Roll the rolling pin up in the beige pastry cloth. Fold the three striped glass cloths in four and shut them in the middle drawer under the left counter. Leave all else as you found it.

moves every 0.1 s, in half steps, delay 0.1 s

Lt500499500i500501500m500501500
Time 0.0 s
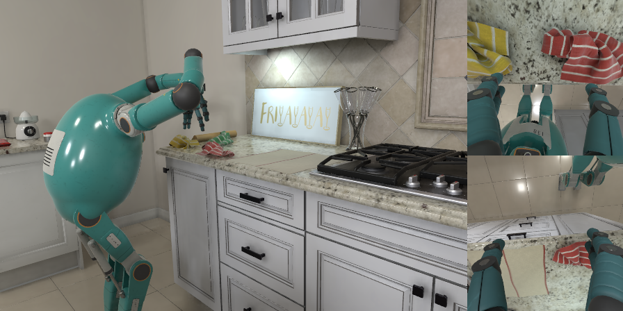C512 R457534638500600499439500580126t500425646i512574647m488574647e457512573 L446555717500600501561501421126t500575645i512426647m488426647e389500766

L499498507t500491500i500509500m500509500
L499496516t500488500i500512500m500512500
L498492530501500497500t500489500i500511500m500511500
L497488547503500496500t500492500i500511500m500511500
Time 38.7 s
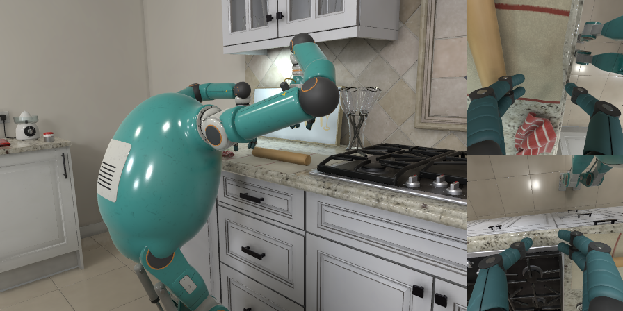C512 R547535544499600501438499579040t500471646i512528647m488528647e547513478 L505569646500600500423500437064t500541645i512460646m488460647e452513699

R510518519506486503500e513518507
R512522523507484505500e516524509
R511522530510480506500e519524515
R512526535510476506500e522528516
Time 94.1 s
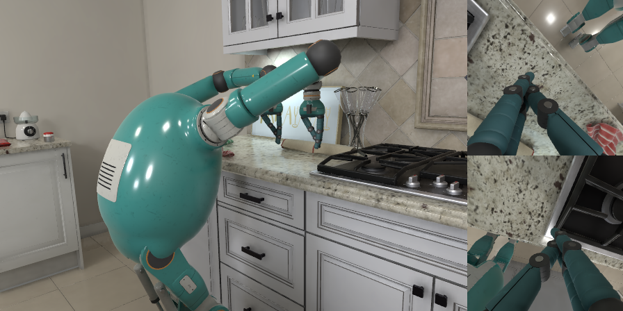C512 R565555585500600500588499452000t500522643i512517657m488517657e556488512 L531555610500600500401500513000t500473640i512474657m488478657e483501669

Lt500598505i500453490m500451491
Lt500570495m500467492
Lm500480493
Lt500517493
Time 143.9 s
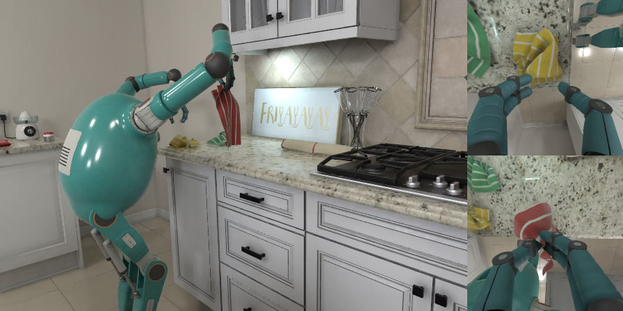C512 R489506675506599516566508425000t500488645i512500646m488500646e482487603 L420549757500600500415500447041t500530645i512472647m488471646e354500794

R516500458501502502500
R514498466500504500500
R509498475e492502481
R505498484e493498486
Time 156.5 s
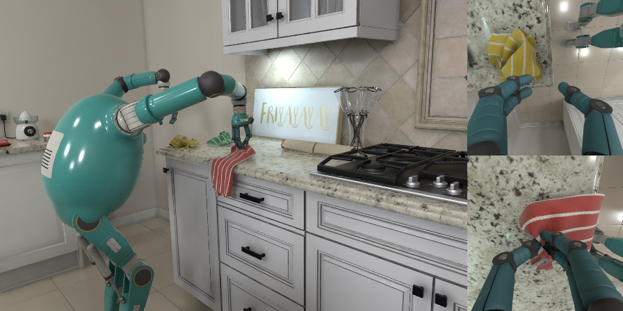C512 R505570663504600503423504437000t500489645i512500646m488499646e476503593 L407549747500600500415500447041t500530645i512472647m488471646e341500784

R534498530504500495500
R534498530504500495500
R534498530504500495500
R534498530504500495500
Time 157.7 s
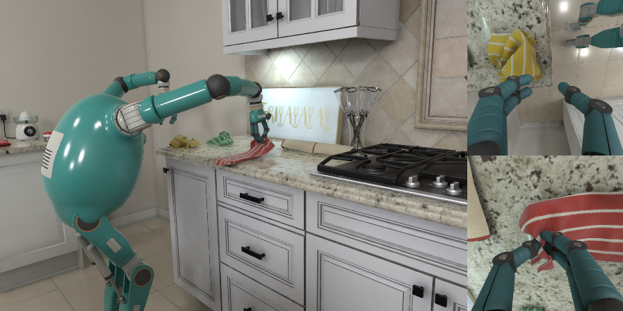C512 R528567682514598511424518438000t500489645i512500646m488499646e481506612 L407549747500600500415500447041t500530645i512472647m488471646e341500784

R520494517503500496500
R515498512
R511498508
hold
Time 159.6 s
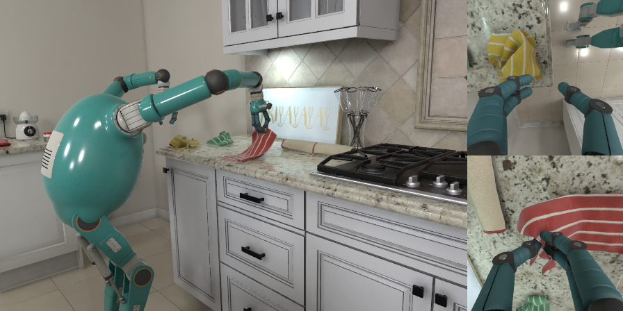C512 R528555683515598512424519438000t500489645i512500646m488499646e479501614 L407549747500600500415500447041t500530645i512472647m488471646e341500784

R479486482
R479492482499500503500
R475494479
R472496476
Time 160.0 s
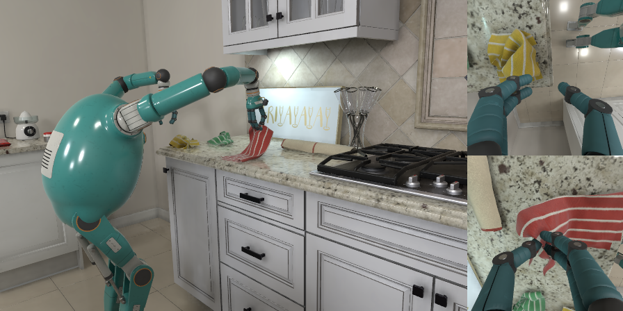C512 R523551679514598511424518437000t500489645i512500646m488499646e478499609 L407549747500600500415500447041t500530645i512472647m488471646e341500784

R471496475
R471496475
R471496475
R469496476
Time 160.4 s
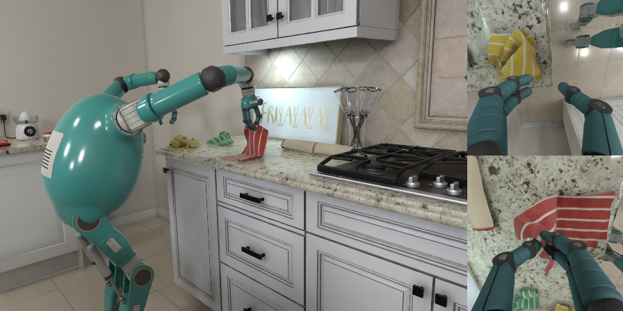C512 R518551674513599511424517437000t500489645i512500646m488499646e477498601 L407549747500600500415500447041t500530645i512472647m488471646e341500784

R472498476
R472500476499502498500
R474502477501500497500
R475506479
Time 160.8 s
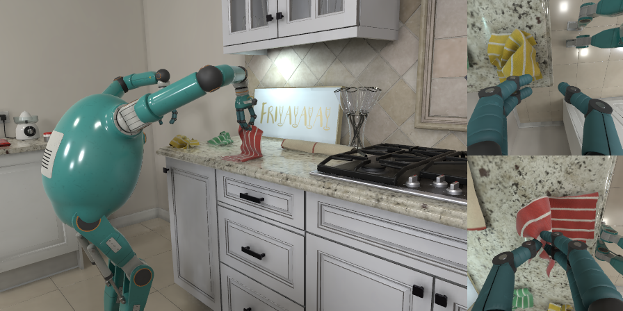C512 R510551668514598510424518438000t500489645i512500646m488499646e475498594 L407549747500600500415500447041t500530645i512472647m488471646e341500784

R475512479504500498500
R476518481503500496500
R476522481503500496500e489504470
R479524482e489502474
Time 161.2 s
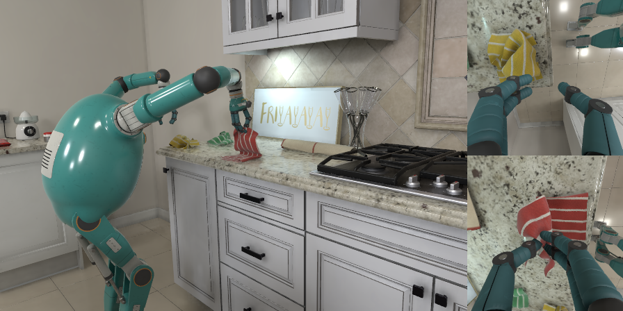C512 R505553664516598512425520438000t500489645i512500646m488499646e473500587 L407549747500600500415500447041t500530645i512472647m488471646e341500784

R480524483502500499500
R483524484502500499500
R486522487501500497500
R491518491501500497500
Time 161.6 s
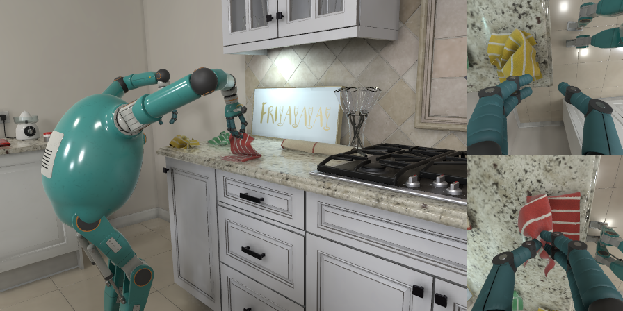C512 R500559660518597514425522438000t500489645i512500646m488499646e471501581 L407549747500600500415500447041t500530645i512472647m488471646e341500784

R493512495502500499500
R495506496
R499502498
hold
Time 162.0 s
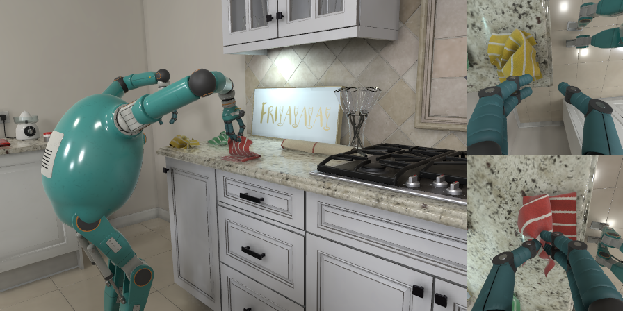C512 R499561659519597515425524438000t500489645i512500646m488499646e470502579 L407549747500600500415500447041t500530645i512472647m488471646e341500784

hold
hold
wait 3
R498502501e506516499
Re510528497
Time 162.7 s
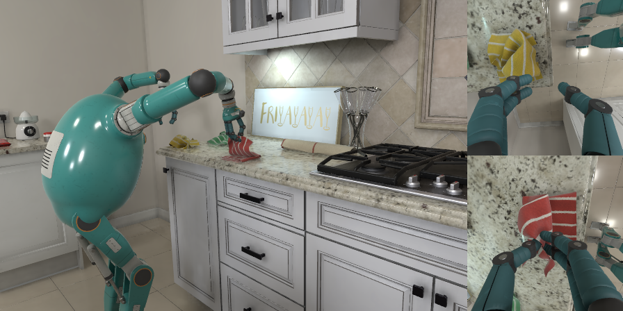C512 R499561659519597515425524438000t500489645i512500646m488499646e470502579 L407549747500600500415500447041t500530645i512472647m488471646e341500784

hold
Re506520499
Re508526498
R500502500e508526498
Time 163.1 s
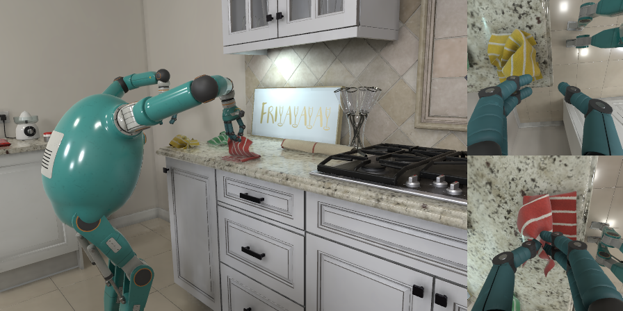C512 R498562659519597514425524438000t500489645i512500646m488499646e472507578 L407549747500600500415500447041t500530645i512472647m488471646e341500784

Re508526498
R500500500501502502500e507522501
Re507524501
Re507526501
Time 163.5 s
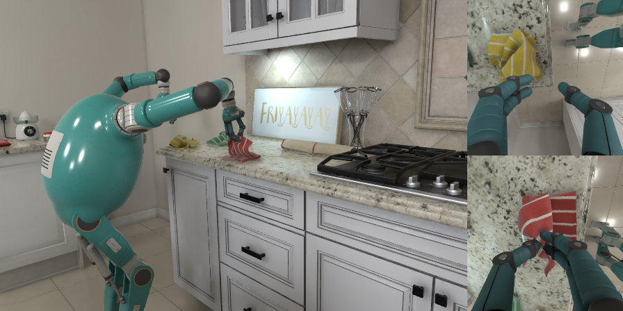C512 R498561659519597514425524438000t500489645i512500646m488499646e473512578 L407549747500600500415500447041t500530645i512472647m488471646e341500784

R500502500e509532500
R500500500502500499500e508530503
Re507532501 Le502498499
Re508536507
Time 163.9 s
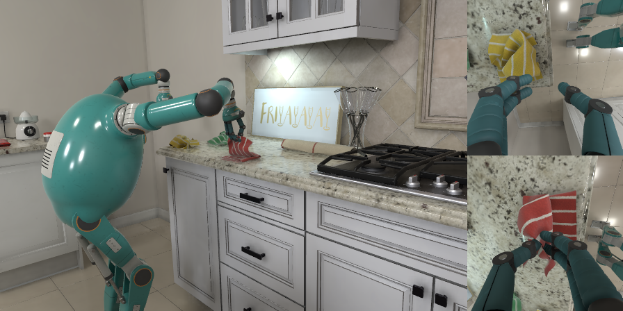C512 R498561659519597515425524438000t500489645i512500646m488499646e475519578 L407549747500600500415500447041t500530645i512472647m488471646e341500784

R502500499e510540511
R502502499500502500500e510544511
Re510546515
Re509550513
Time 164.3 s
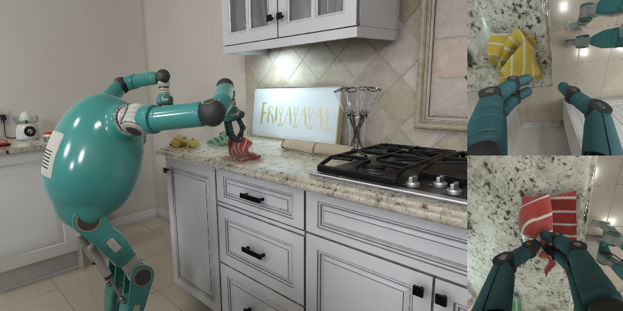C512 R499562659519597515425524439000t500489645i512500646m488499646e477527580 L407549747500600500415500447041t500530645i512472647m488471646e341500784

R499502498e507550514
R497504495501500497500e500524500
R494506494503500494500e491496478
R488514490509500491500
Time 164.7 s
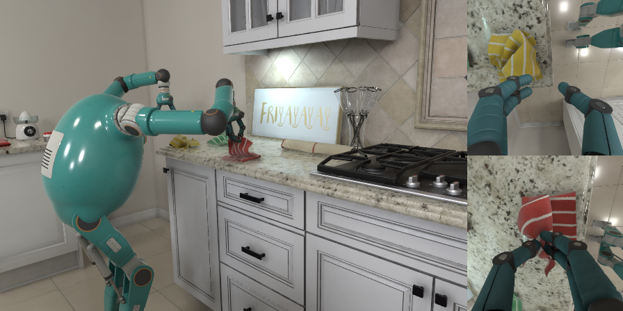C512 R498562658520597515425525438000t500489645i512500646m488499646e478536582 L407549747500600500415500447041t500530645i512472647m488471646e341500784

R486516487511502487500
R485518485510502485500
R485520485510500485500
R485522485511500487500
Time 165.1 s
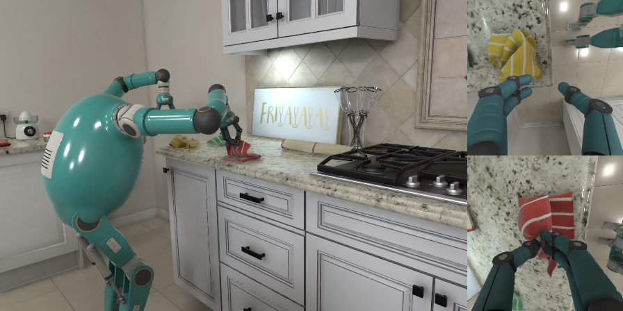C512 R495566656530593522428537441000t500489645i512500646m488499646e473533572 L407549747500600500415500447041t500530645i512472647m488471646e341500784

R484520486511500487500
R484520486510500488500
R484522486510500488500
R486522487510500488500
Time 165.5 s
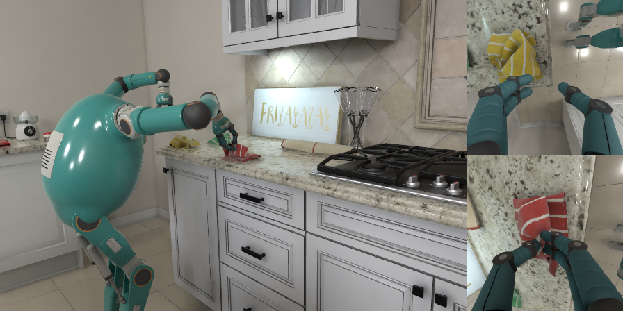C512 R492571653539587529432549445000t500489645i512500646m488499646e466528562 L407549747500600500415500447041t500530645i512472647m488471646e341500784

R486518487508500489500e474506468
R490516489507500492500e481516476
R494510494504500495500
R498506496
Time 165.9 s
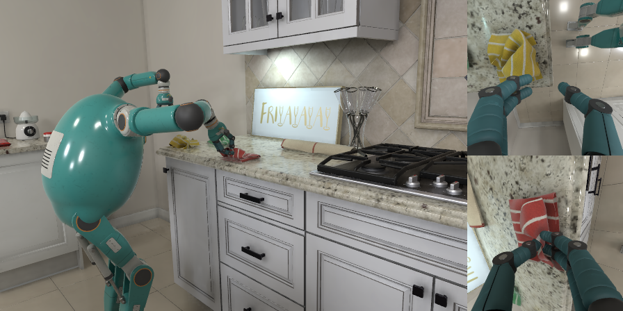C512 R490575651545582535437557447000t500489645i512500646m488499646e460528556 L407549747500600500415500447041t500530645i512472647m488471646e341500784

R499502498
hold
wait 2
R501498502
R504494503
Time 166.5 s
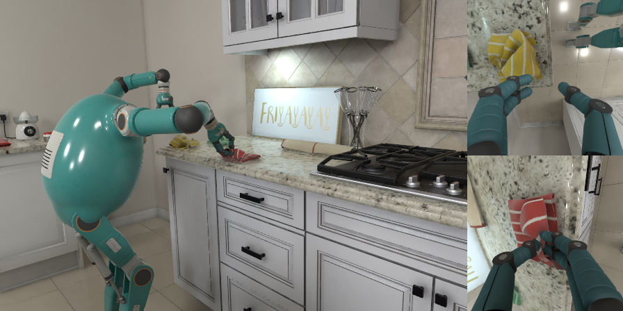C512 R489575651545582535437557447000t500489645i512500646m488499646e459530555 L407549747500600500415500447041t500530645i512472647m488471646e341500784

R505490504
R505488504
R507484505
R511482508498500501500
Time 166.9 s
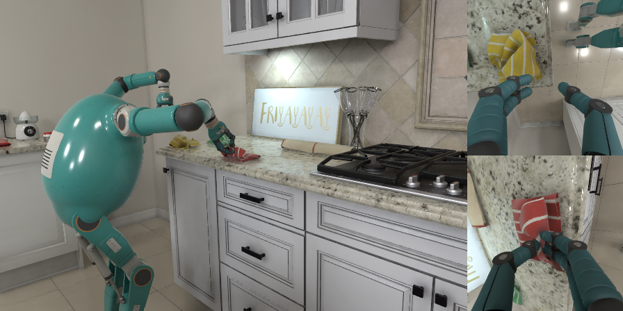C512 R490573652545582535437557447000t500489645i512500646m488499646e460528556 L407549747500600500415500447041t500530645i512472647m488471646e341500784

R513480511
R512476514498498501500
R515476515499498503500e505462518
R517476516499500503500e517500520
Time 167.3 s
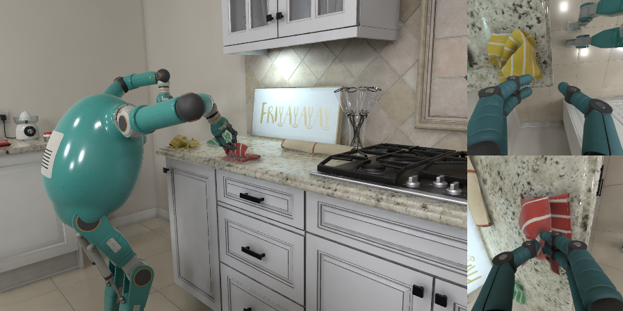C512 R493568654544583534436556447000t500489645i512500646m488499646e461519559 L407549747500600500415500447041t500530645i512472647m488471646e341500784

R520476517e528536524
R521478518498500501500
R523480517498500501500
R523482517499500503500
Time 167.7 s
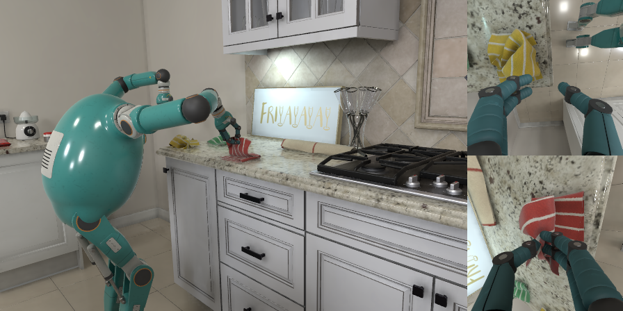C512 R497563657543584533435554446000t500489645i512500646m488499646e466524564 L407549747500600500415500447041t500530645i512472647m488471646e341500784

R524484519
R525486521498500501500
R528488524
R533488528498500501500
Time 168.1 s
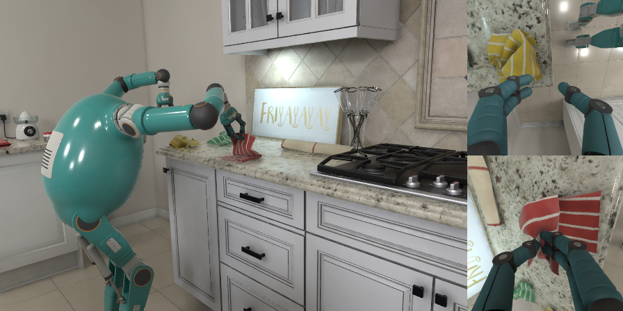C512 R502559661542585532435553446000t500489645i512500646m488499646e471530570 L407549747500600500415500447041t500530645i512472647m488471646e341500784

R534488530
R533488528498500501500
R532490526
R528492524498502501500
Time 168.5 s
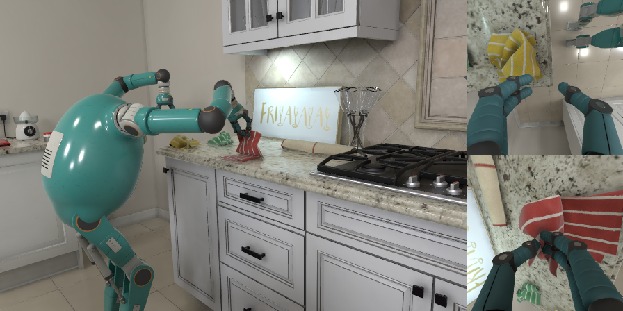C512 R509557666541586532434552445000t500489645i512500646m488499646e477534580 L407549747500600500415500447041t500530645i512472647m488471646e341500784

R524494519
R516494514500500500500
R507500505503500496500
R498504496504500495500
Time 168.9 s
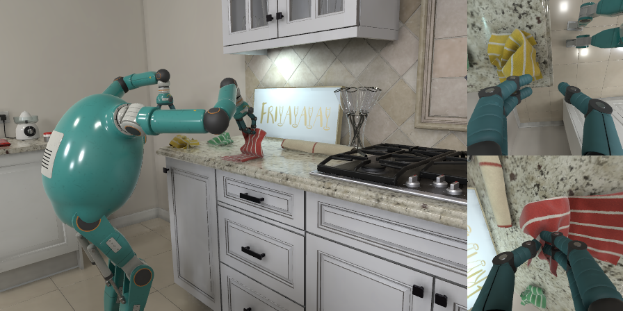C512 R515555671540586530433550445000t500489645i512500646m488499646e480535586 L407549747500600500415500447041t500530645i512472647m488471646e341500784

R489508488507500492500
R479514482508500489500
R472520476510500488500
R469522476510500488500
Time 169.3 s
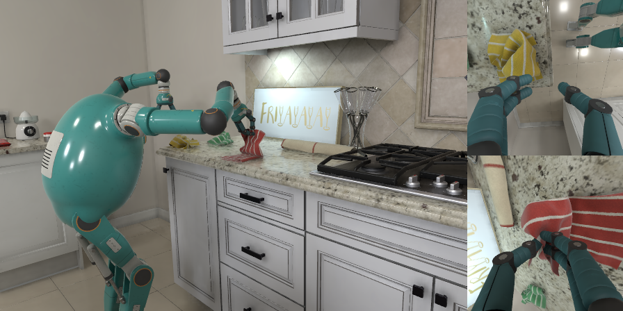C512 R514556670544583534436556447000t500489645i512500646m488499646e477535580 L407549747500600500415500447041t500530645i512472647m488471646e341500784

R472524476509500491500
R475524479507500492500
R477524483505500493500
R480524483505500493500
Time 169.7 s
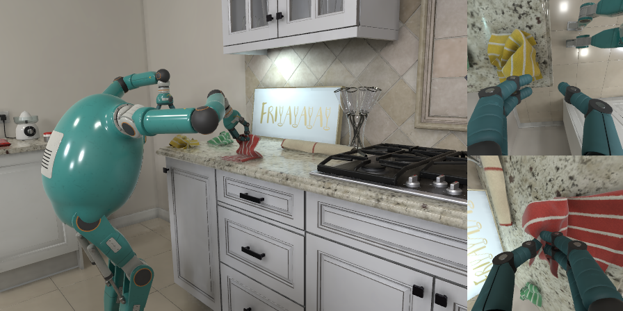C512 R507562664551576539441565451000t500489645i512500646m488499646e470532568 L407549747500600500415500447041t500530645i512472647m488471646e341500784

R483524484505500493500
R481524485506498494500
R482524487506498494500e475470475
R486522487503500494500e481474481
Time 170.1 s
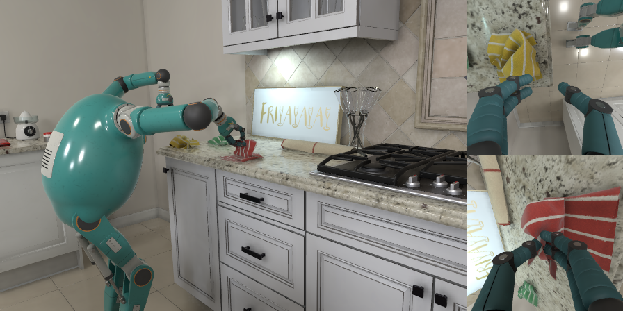C512 R503568661555572542445569454000t500489645i512500646m488499646e465528562 L407549747500600500415500447041t500530645i512472647m488471646e341500784

R489520488503502496500e486478491
R489520492503500496500
R492516493503500496500
R492514493504500498500
